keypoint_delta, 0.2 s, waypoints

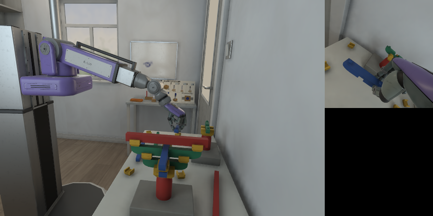R 83 292 821, 0 100 1, 97 0 -26, 15, tips 15 32 121, 23 62 123, 7 62 122, -8 28 65, -17 31 56. Base. Camera 1149, 1 23 97, 100 -4 0

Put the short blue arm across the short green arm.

R516468493519500502487499501t502517493i499492498m499491496r500500499l500500501 B500500500
